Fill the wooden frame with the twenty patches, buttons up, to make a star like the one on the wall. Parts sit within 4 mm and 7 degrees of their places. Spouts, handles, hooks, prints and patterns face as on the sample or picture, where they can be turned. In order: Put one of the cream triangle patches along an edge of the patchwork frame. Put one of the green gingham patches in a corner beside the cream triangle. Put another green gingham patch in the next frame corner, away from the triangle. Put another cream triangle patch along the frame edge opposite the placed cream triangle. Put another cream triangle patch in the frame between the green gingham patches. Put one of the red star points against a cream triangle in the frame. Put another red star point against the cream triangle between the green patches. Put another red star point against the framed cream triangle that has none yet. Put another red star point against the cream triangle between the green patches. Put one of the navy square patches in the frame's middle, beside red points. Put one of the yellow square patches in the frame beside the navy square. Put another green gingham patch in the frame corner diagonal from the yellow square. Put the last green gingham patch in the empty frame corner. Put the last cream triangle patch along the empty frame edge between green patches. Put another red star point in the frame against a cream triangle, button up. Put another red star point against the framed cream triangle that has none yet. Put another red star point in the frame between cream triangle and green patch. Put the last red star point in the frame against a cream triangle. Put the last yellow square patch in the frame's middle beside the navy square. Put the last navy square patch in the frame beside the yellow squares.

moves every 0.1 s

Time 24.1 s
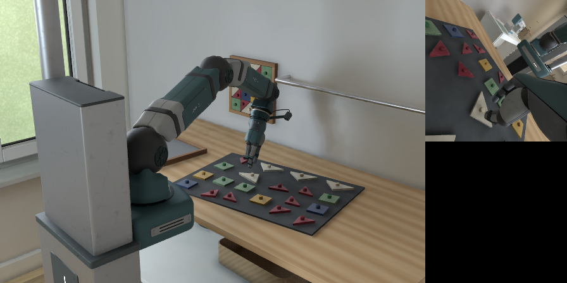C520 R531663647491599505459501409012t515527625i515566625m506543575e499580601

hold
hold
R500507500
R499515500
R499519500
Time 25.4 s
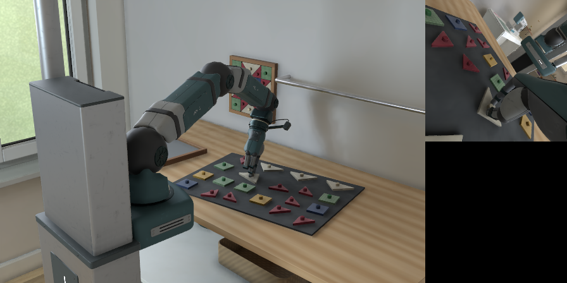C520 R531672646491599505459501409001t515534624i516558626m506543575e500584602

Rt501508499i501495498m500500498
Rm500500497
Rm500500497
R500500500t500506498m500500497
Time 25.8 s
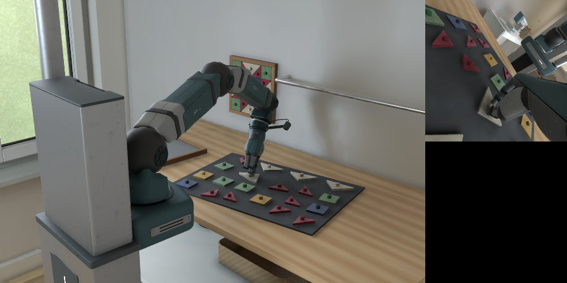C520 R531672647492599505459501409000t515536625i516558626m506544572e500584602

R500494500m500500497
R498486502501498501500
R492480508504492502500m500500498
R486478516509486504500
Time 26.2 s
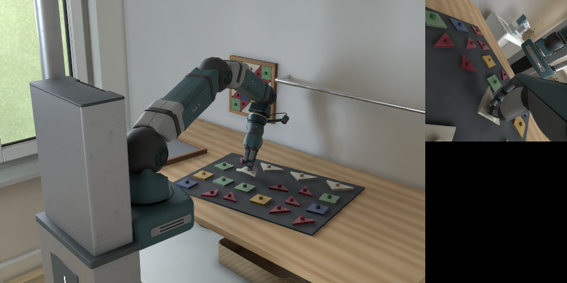C520 R529666649489599509465504406000t515538624i516557625m506544569e499581602

R482482522513479505500
R480486525517473506500
R480490526518470507500
R480492525518469506500
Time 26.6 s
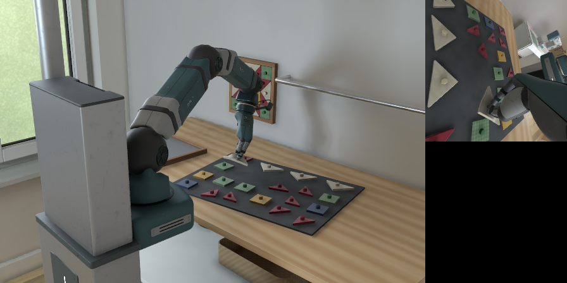C520 R520660660474593524502525403000t515538624i516557625m506544569e492572601

R481494526518468505500
R481495526517467504500
R481497526516467503500
R481497527516466502500
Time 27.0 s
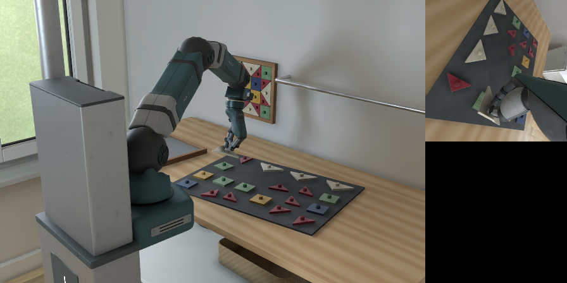C520 R511658672456585529542548423000t515538624i516557625m506544569e487567600

R481498527515466501500
R481498528515466500500
R481498529514466499500
R480498529514465497500
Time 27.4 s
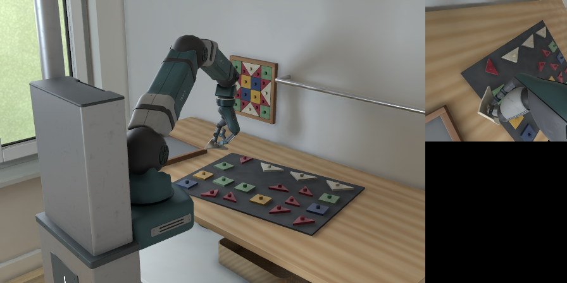C520 R502657683444580520571560463000t515538624i516557625m506544569e482566602

R479499529514465496500
R478499529513465495500
R478499529513465494500
R478499529513465493500
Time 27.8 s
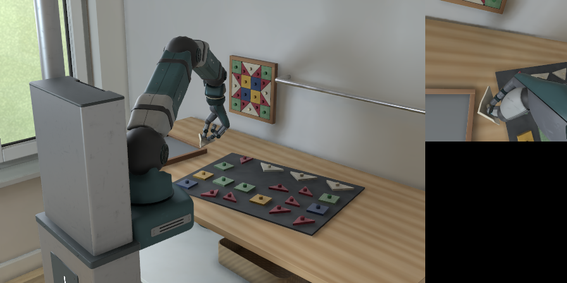C520 R493657695443582506582556514000t515538624i516557625m506544569e478567604

R477500530512465491500
R475500530512466490500
R475501530512466489500
R474501529512466488500
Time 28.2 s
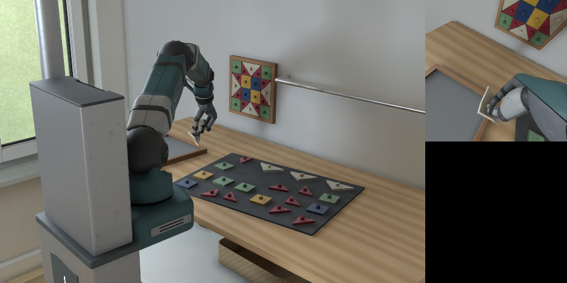C520 R484657707456590494569538561000t515538624i516557625m506544568e473571607

R474502529512467487500
R473503528511468486500
R474504526510471486500
R476505524510475487500
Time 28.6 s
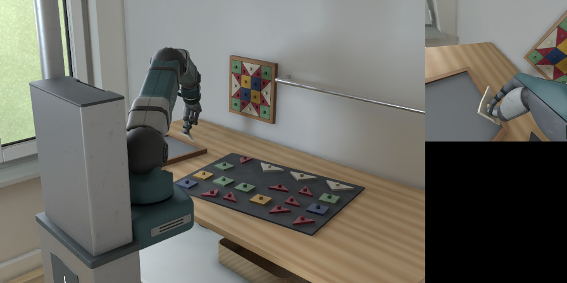C520 R474659718478597493540516590000t515538624i516557625m506544568e468576610

R481505520508481490500
R485506514505487493500
R490507510503493496500
R494508506
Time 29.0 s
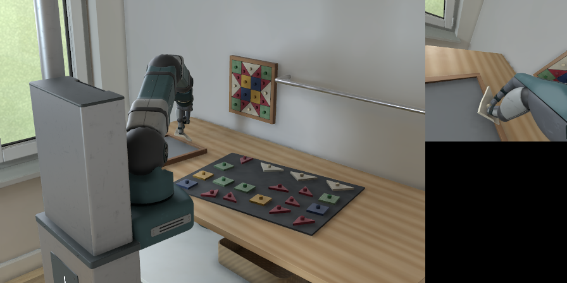C520 R469662724488599496525507597000t515538624i516557625m506544568e465581613

R497505503501499500500
hold
hold
hold
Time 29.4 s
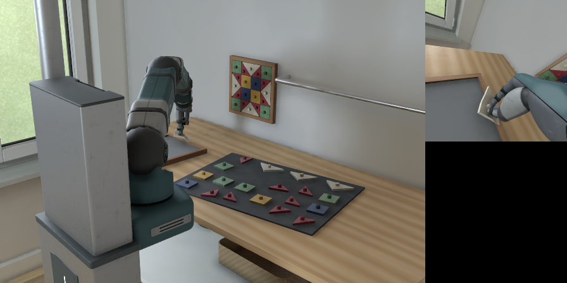C520 R469663725488599497525506597000t515538624i516557625m506544568e464582613

hold
R500505499500501501500
R499510498
R499512498499501501500
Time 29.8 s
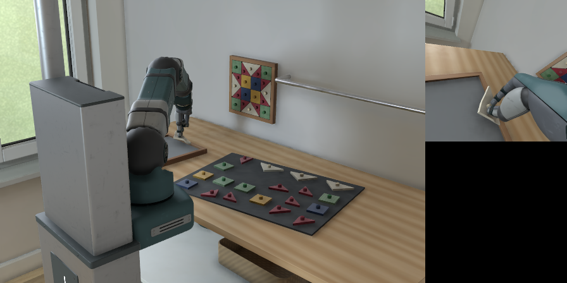C520 R469665724487599497526506596000t515538624i516557625m506544568e464583614

R500510500
R502507501
R503505502
R502504502
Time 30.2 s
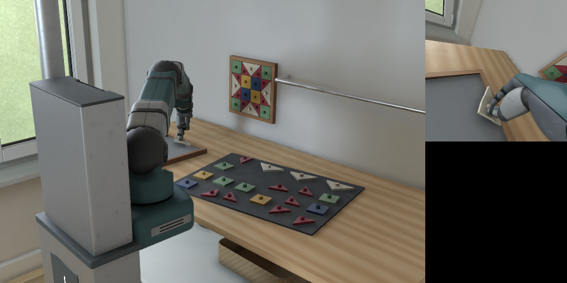C520 R469668725487599496526507596000t515538624i516557625m506544568e465585614

R501505501t501503499i500498499
R501504500t500501500i500499500
Rt500499500i500501500
Rt500497500i500503500
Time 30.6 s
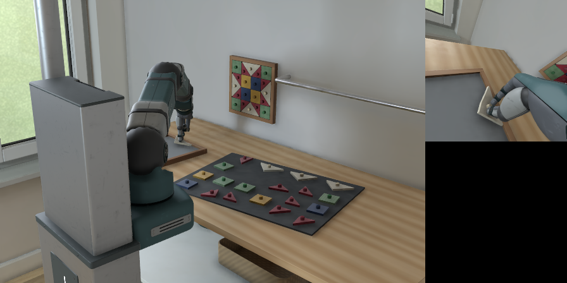C520 R469669725487599496526507596000t515537624i516557626m506544568e465587615

Rt500495500i500506500
Rt500490500i499509500m500500502
Rt500492500m500499503
Rm500499504
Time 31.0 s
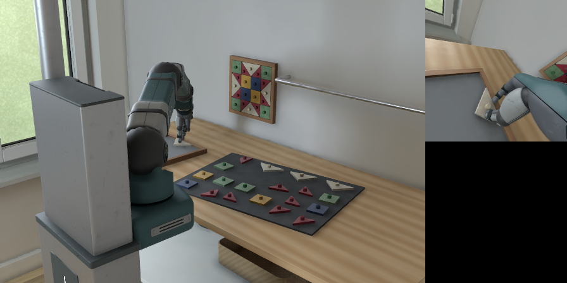C520 R469669725487599496526507596011t515528624i516566625m506543571e465587615

Rt500499500m500500502
Rm500500502
Rm500501502
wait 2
R500492499
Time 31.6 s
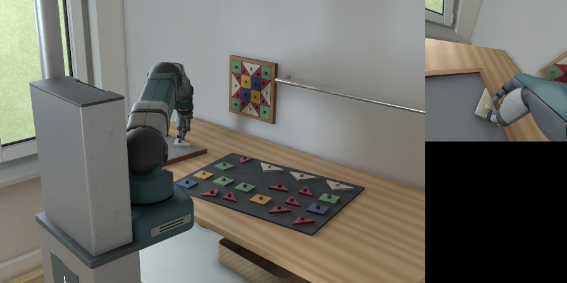C520 R469669725487599496526507596013t515527624i515567625m507544574e465587615

R501485497500501500500
R507479485
R513479470501501499500
R520481454501501498500
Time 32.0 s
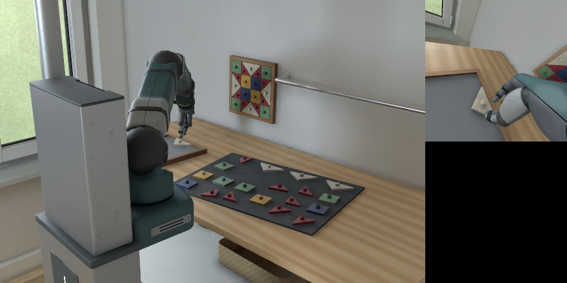C520 R472662719487599497527506596013t515527624i515567625m507544574e466575610

R525486444500502498500
R527490439500502497500
R528493438500502497500
R527495438500502497500
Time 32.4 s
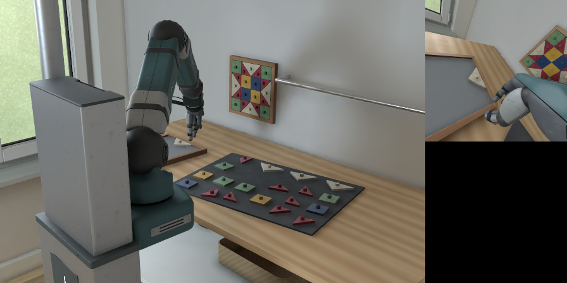C520 R482658695491600499530503595013t515527624i515567625m507544574e469554596

R528497438500503497500
R529499438499503497500
R529501438499504497500
R528503439499505497500
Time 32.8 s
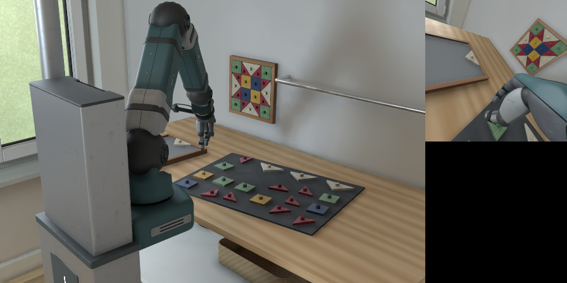C520 R493657670495600500535502594013t515527624i515567625m507544574e471542581

R528504439500505497500
R527505444499505497500
R524507450499506498500
R519508463499505498500
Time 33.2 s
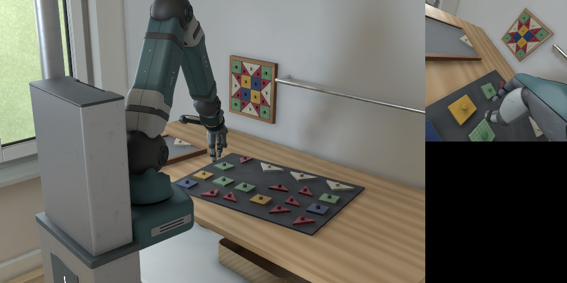C520 R503659647499600501542500591013t515527624i515567625m507544574e474536570

R514509473499504499500
R510508483
R506508490
R503505495500501500500
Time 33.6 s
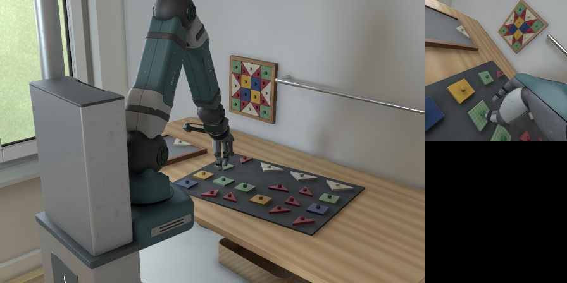C520 R507662638500600500545500589013t515527624i515567625m507544574e475535569

R502502498
R501500499500500500500
hold
hold
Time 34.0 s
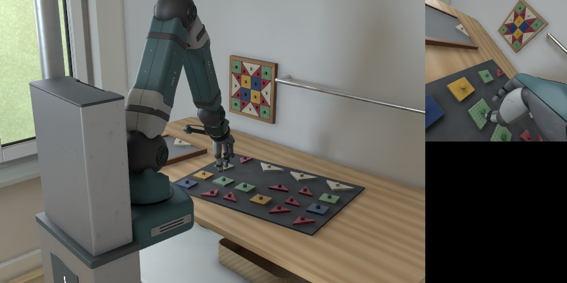C520 R507663638500600500546500589013t515527624i515567625m507544574e476535569

R501508500
R502516500
R503519500
R502517500500501500500t500505500i500495500
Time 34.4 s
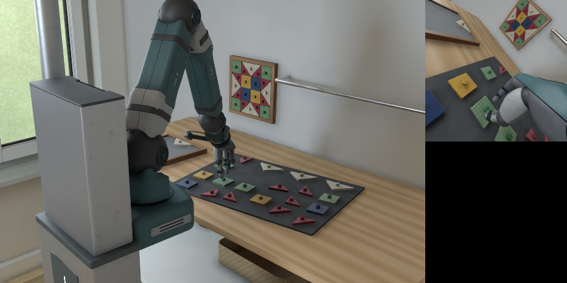C520 R508669638500600500546500589012t515528624i515567625m507544574e478538573

R501513499
R500510499t500505500i500495500
R500505500t500505500i500495500
R500502500t500504500i501495500
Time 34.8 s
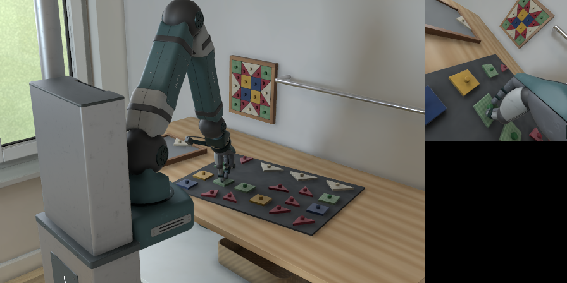C520 R508672638500600500547500588004t515533625i515560626m507544574e480540576

Rt500500499i501494500
Rt500499500i501494500
Ri501493500
Rt500501500i500495499
